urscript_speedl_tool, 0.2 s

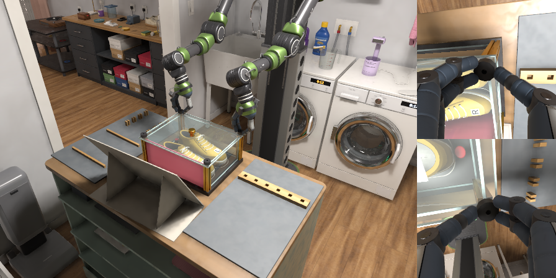R -129 719 1336, -14 98 11, -81 -18 56, 18, tips 0 -18 145, 12 17 146, -12 18 147. L 140 718 1151, -11 98 14, 68 18 -72, 18, tips 0 17 145, 12 -19 146, -12 -17 146. Base. Camera 1748, 0 55 83, 100 0 0

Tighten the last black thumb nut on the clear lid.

speedl(in_tool([0.006, 0.004, 0.000, 0.00, -0.32, 1.92]), a=5) # right
rq_move(249) # right
set_thumb([0.000, 0.000, 0.000]) # right
set_index([0.000, -0.005, 0.000]) # right
set_middle([0.000, 0.000, 0.000]) # right
speedl(in_tool([-0.004, -0.003, -0.003, -0.01, 0.32, 1.91]), a=5) # left
rq_move(249) # left
set_thumb([0.000, 0.000, 0.000]) # left
set_index([0.000, 0.000, 0.000]) # left
set_middle([0.000, 0.000, 0.000]) # left
set_base([0.000, 0.000, 0.00])
